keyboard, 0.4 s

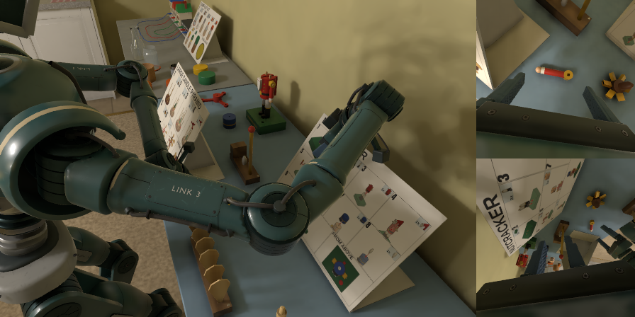R 205 438 600, -24 84 48, -66 22 -71, 33. L -108 644 665, 37 82 44, 77 0 -64, 107. Base. Camera 1474, 0 62 79, 100 0 0

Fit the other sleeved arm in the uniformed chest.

L> d9 f20 w14 q1
